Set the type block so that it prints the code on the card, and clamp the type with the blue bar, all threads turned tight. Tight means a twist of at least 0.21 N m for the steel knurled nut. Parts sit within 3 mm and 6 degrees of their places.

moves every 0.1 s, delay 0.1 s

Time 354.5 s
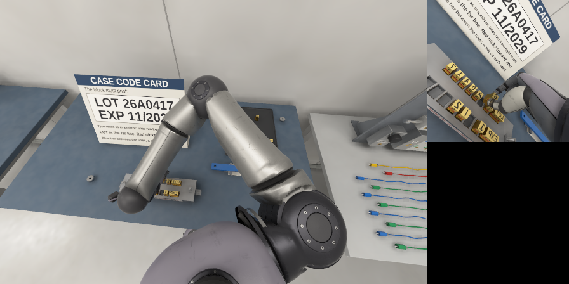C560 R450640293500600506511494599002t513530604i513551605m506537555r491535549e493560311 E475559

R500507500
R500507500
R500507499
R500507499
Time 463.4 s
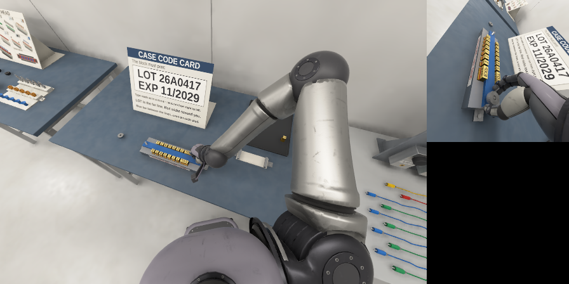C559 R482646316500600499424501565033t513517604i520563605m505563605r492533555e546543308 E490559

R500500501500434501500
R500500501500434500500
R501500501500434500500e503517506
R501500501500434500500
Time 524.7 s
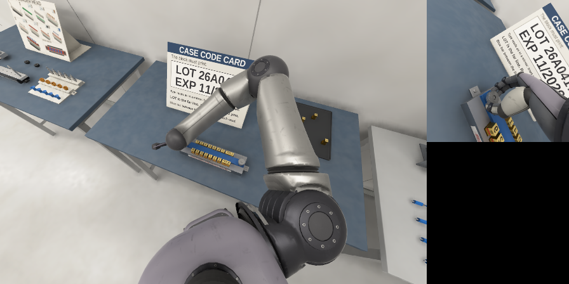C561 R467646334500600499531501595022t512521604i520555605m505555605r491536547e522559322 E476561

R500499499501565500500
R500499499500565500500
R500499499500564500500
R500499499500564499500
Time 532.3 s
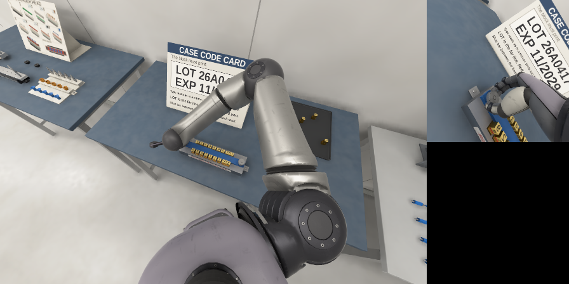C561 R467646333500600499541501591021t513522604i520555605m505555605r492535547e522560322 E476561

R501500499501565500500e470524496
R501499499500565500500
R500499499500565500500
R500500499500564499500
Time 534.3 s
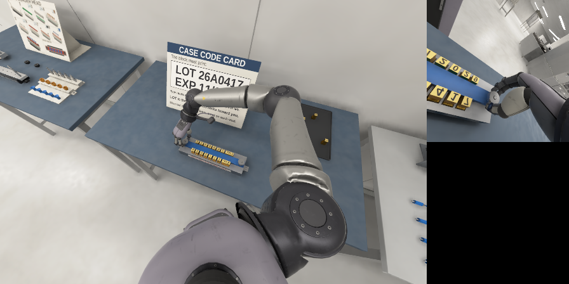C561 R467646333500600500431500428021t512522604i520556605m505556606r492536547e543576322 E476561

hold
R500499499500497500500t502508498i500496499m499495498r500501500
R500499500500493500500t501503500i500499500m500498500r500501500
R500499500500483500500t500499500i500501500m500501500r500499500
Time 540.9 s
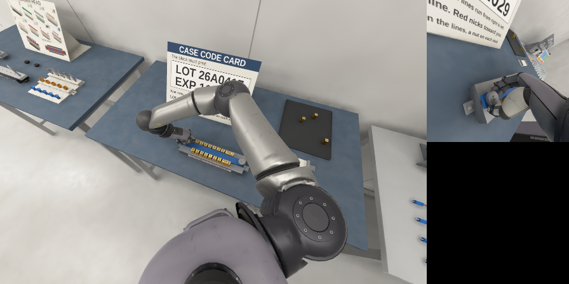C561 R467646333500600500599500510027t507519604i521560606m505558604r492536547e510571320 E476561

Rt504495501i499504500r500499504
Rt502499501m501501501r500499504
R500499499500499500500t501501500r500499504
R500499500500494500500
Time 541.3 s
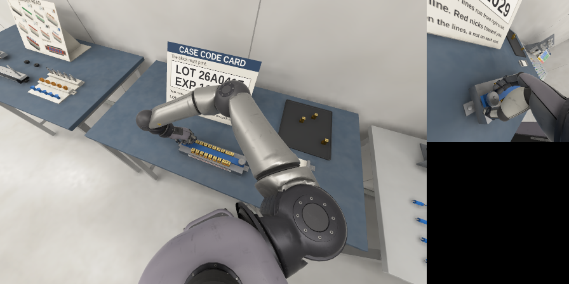C561 R467646333500600500599500511040t512513605i520566606m505565605r492534554e510570320 E476561

R500500500500487500500t501500500
R499500500500475500500
R499499500500465500500
R499499499500459500500
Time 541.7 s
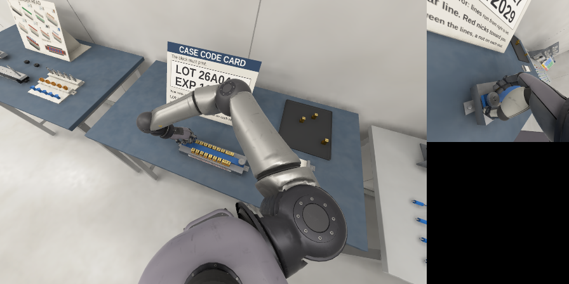C561 R467646334500600500595500530040t512513605i520566606m506565606r492534555e511568320 E476561

R500499499500457500500
R500499499500456500500
R500499499500457500500
R500499498500466500500
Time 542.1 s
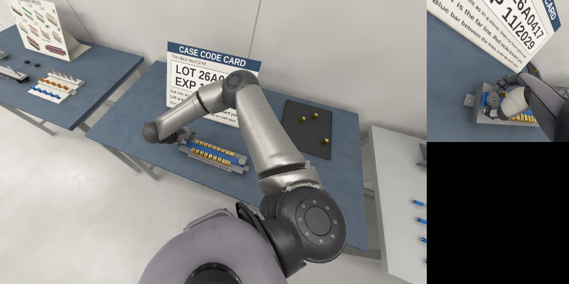C561 R467646334500600500567500575040t512513605i520566606m506565606r492534555e516562321 E476561

R500499498500477500500
R500499499500488500500
hold
hold
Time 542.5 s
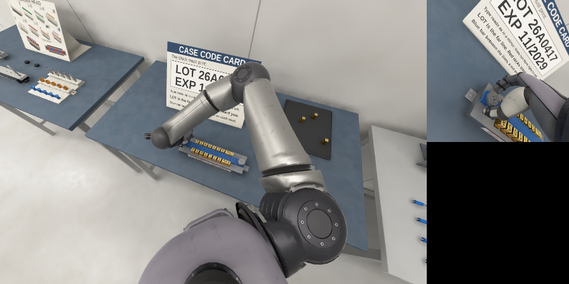C561 R467646334500600500543500590040t512513605i520566606m506565606r492534555e519560322 E476561

hold
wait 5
R498499501t500498500i500502500m500502500
R498499502
hold
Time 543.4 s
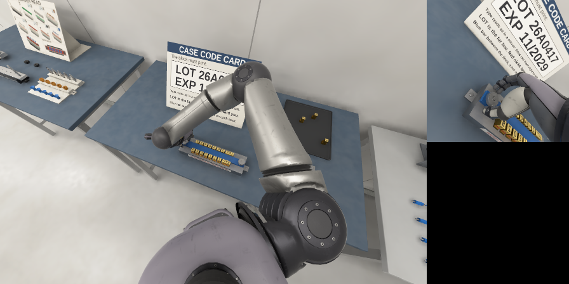C561 R467646334500600500544500590041t512513605i520566606m506566606r492534555e519560322 E476561

hold
hold
Rt500505500i500495500m500494500
hold
Rt500505500i500495500m500494500
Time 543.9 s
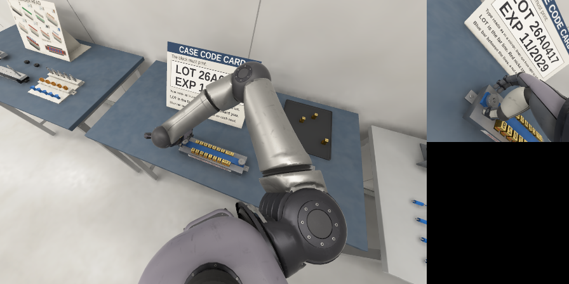C561 R467646335500600500544500590036t512515605i520564606m506563606r492534555e519560322 E476561

Rt500505500i500494500m500494500
Rt501500500i500494500m500494500
Rt500499500i500494500m500494500
Ri500493500m500494500
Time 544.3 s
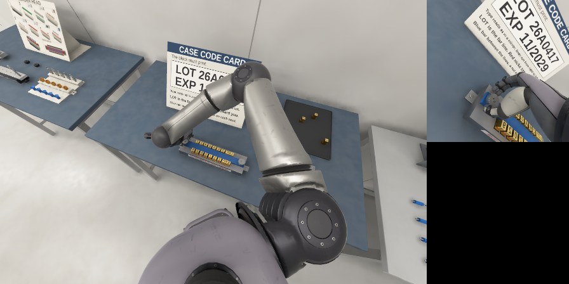C561 R467646334500600500544500590029t513516605i520558606m506557606r492534555e519560322 E476561

Ri500493500m500494500
Ri500493500m500494500
Ri500493499m500499499
Ri500493500
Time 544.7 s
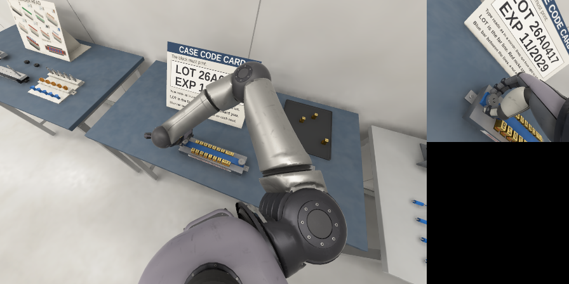C561 R467646335500600500544500590024t513515605i520550606m506552606r492534555e519560322 E476561

Rt500509499i499495499m499494498
Rt502524494i498490496m499487495r500500498
Rt503533488i496485492m499483492
R500499498500504500500t503535486i496483491m499482490r500500498
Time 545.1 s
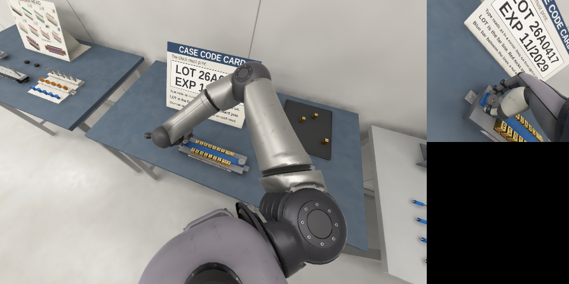C561 R467646335500600500544500590019t513518604i520548606m506551606r492534553e519560321 E476561

R501499498500512500500t502528490i497487493m498484492r500500498
R502499497500518500500t502531488i497485493m498482491r500500498
R503499497500522500500t502529489i496487494m500483491r500500498
R504499496500523500500t504533487i497484493m502481490r500500498
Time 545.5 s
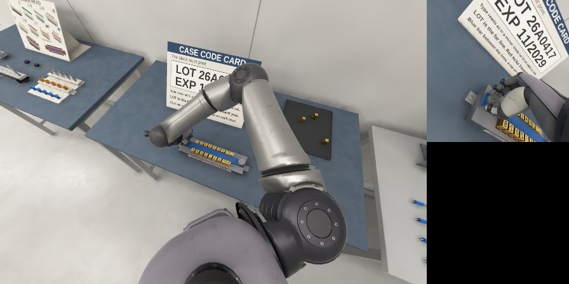C561 R467646334500600500559501581018t511519604i519547605m499551605r492534551e517561321 E476561

R504499495500523500500t505536484i497482491m505480489r500500498
R503499496500523500500t506537483i495481490m503479488r500500498
R502499497500523499500r500501498
R503499496500523499500r500501498
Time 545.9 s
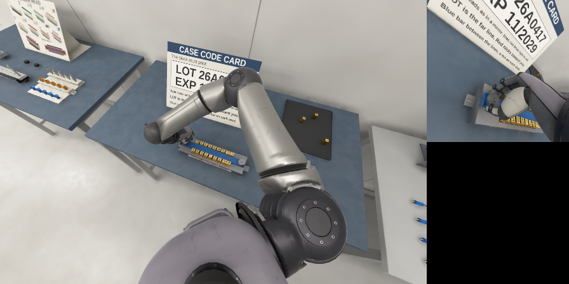C561 R468646334499600500576501564017t509520604i522547605m504552606r492534549e514564320 E476561

R503499496500524500500
R503499495500524500500
R503499495500524500500t513536483i494483491m499476486r500501499
R503499494500523500500
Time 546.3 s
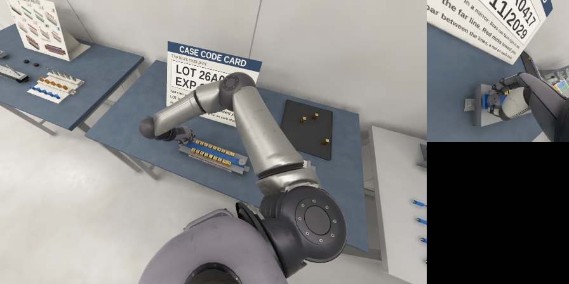C561 R468646334500600500593500537017t504520603i522546605m505552606r492535547e512566320 E476561

R502499494500523500500e498511500
R502499494499519500500t517537483m498477487
R501499494499512500500
hold
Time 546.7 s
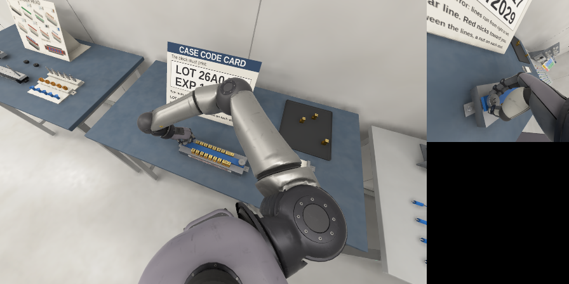C561 R468646333500600500599500516017t504519603i520547605m506552606r492536547e511570319 E476561

Rt519538482i495481490
hold
hold
Rt511521495i496490496m499488495
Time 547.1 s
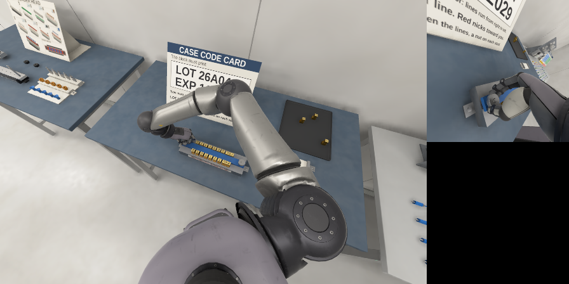C561 R468646333500600500599500515017t506519603i522546605m506552606r492536547e511570319 E476561

Rt499500500i499500500m500499500
Rt499498500i499501500m500501500
Rt499498499i499502499m500503499
Rt500497499i499502499m500504499
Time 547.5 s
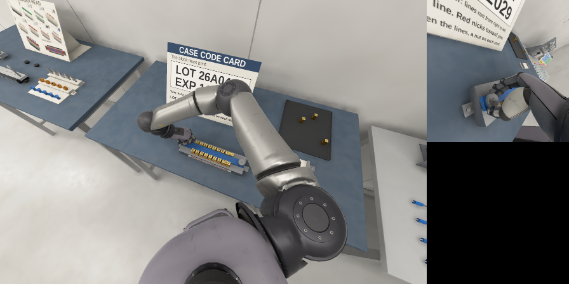C561 R468646333500600500599500515022t504517603i522551606m506553606r492536547e510570320 E476561

Rt502494500i500509499m500508500r500499502
Rt505491501i499518499m499513500r500498505
Rt506495501i498518500r500498506
Rt505499501i498509501r500499505
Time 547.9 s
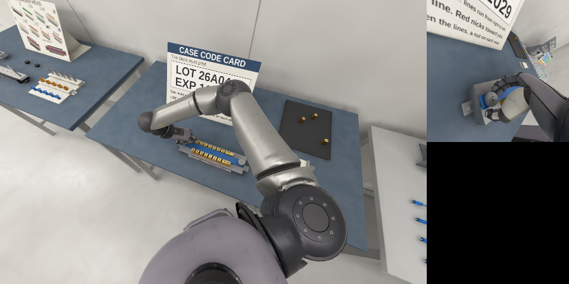C561 R468646333500600500599500514045t509510604i520568605m505566605r492534552e510570320 E476561

Rt503501501r500500504
R499499501500497500500t502501500i500498500
R496499504500491500500r500500502
R494499505500478500500t501501500
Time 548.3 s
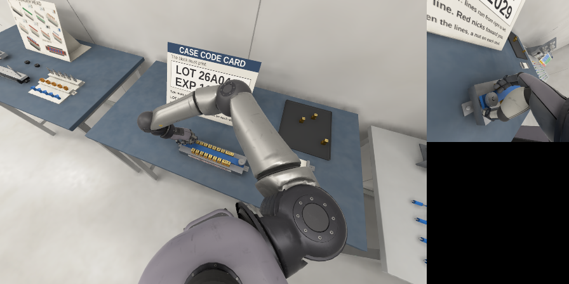C561 R468646334500600500598500518044t512511604i520567605m505568605r492534555e510570320 E476561

R495499503500460500500
R498499500501446500500
R500499499500439500500
R501499498500446500500
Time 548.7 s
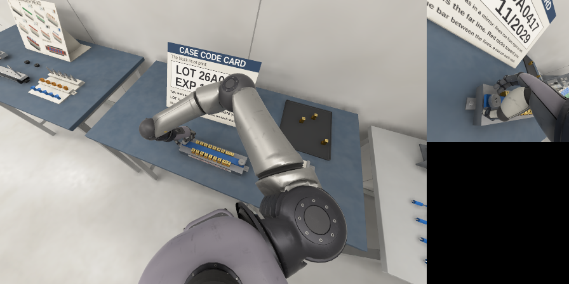C561 R466646335500600500566500575043t512511604i520567605m505568605r492534555e514564321 E476561

R501499498500462500500
R500499498500479500500
R499499499500491500500
hold
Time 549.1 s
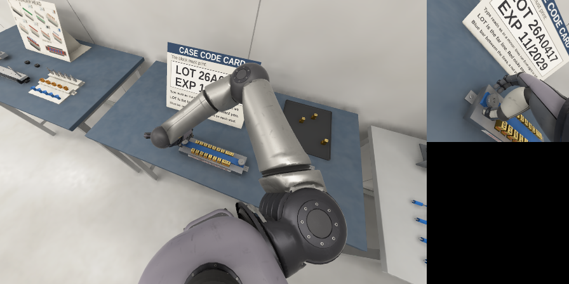C561 R466646335500600500544500590043t512512604i520567605m505568605r492534555e518560322 E476561

hold
Rt500505500i500495500m500495500
hold
Ri500495500m500495500
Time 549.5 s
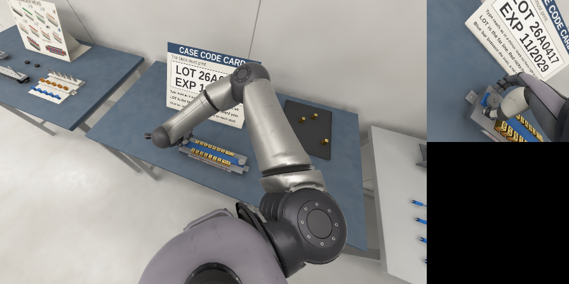C561 R466646335500600500544500590035t512515604i520563605m505563605r492534555e518560322 E476561

Rt500504500i500495500m500495500
R500500499t500504500i500496500m500495500
Rt500504500i500496500m500495500
Rt500499500i500496500m500495500
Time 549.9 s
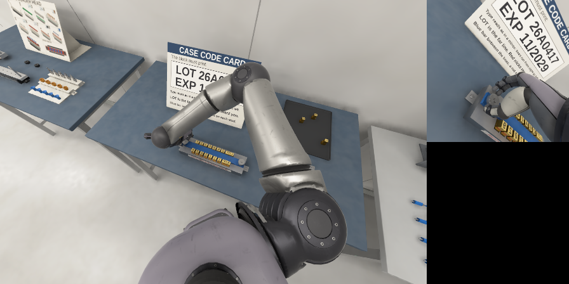C561 R467646335500600500544500590028t512517605i520558605m505558605r492534555e518560322 E476561

Ri500496500m500495500
Ri500496500m500495500
Ri500496500m500495500
Ri500495500
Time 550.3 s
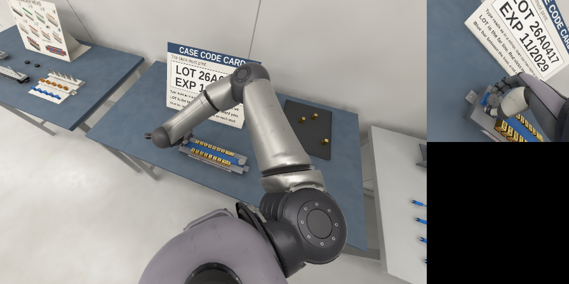C561 R467646335500600500544500590026t512516605i520554605m505553606r492534555e518560322 E476561

Ri500495500m500500499
Ri500495500
Ri500495500
Rt501509499i499497499m500496499
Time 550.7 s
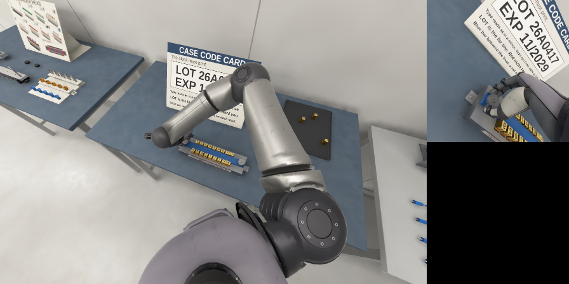C561 R467646335500600500544500590023t512516605i520549606m505554605r492534555e518560322 E476561

Rt502522495i498492497m500490497r500500498
Rt503527492i497489495m499487495
Rt503529490i498486494m499486494r500500497
R500499499500504500500m499486493
R502499499500512500500t503531488i497485493m500484492r500500498
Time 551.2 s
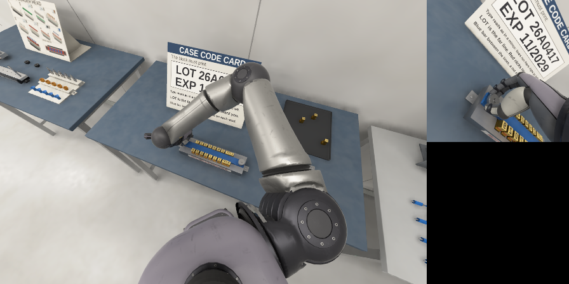C561 R467646335500600500544500590018t512519604i521547605m505553605r492534553e518560322 E476561

R503499498500518500500t504534485i496486493m499482490r500500498
R504499497500522500500t505538482i496484492m499480489r500500498e495510500
R504499497500523500500t507538482r500500498
R504499496500523500500r500500498
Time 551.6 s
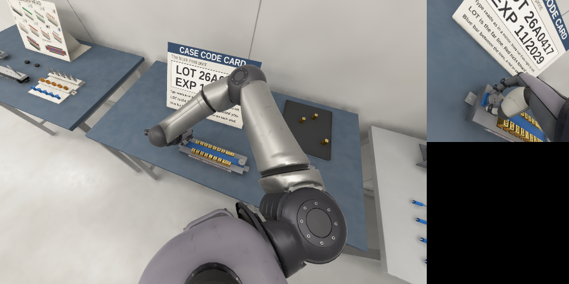C561 R467646335499600500564501577017t511520604i515548605m504553605r492534550e517563321 E476561

R506499494500523499500m500481490r500500498
R507499491499523499500
R502497488499523500500t497516492i501485494m501483492r500501498
R498498490499523500500t497515492i501484493
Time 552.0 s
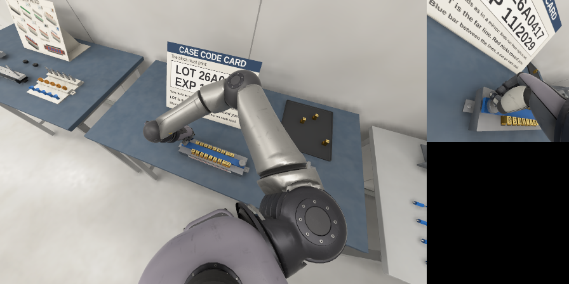C561 R468646334500600500583500556000t522545595i515544603m505544602r492534548e513565320 E476561

R496499492500523500500i500482492m499486493
R495500493500522500500t494514492i497480491m499483491r500501499
R495500493500522500500
R495500493499515500500t493516490m498482490
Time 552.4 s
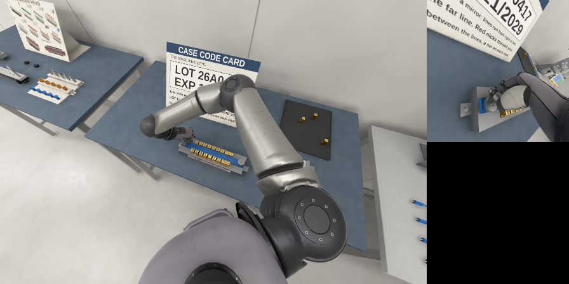C561 R469646334500600501594500534000t526545597i519542605m505544604r492535547e511568320 E476561

Rt493517490i495480490r500501500
R494501493499502501500t493517489m498481489
Rt492514492i495482491m498483490r500501499
Rt491508496i496487494m498486493r500501498
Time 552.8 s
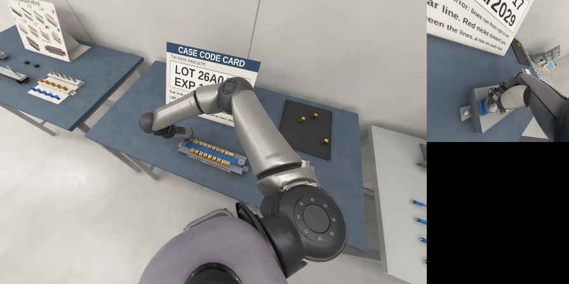C561 R469646334501600500597499524000t526544598i519541605m506544605r492537547e510569320 E476561

R498499498500500500500t490500499i497491496m499490495
Rt488493502i497496499m499494498r500501498
Rt487488503i497500500m499497499r499501500
Rr500499502
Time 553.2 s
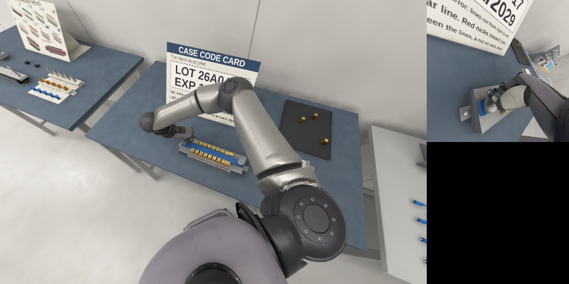C561 R470645335501600500597499523000t524539599i518541605m506544606r492537545e511568320 E476561

Rr500499504
R497499496t494492503
R497497496t494493504i500501500m500499499r500499504
R497494496t493493504i501505501m500502499r500498505
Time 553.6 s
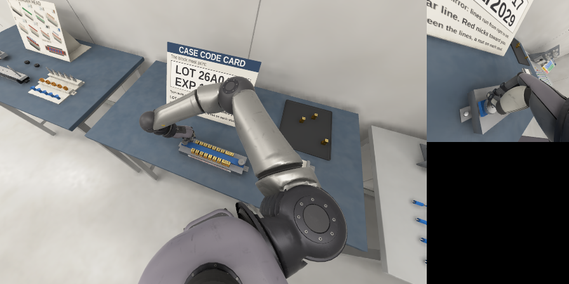C561 R470645335501600500597499523000t524537599i518542605m505544606r492536549e511568320 E476561

R497492496t492493505i501509502m500504500r500498506
R497490496t491493505i501505501
R498491497t490494504i501505500m500502500r500500503
R499492497t488495502i502504500
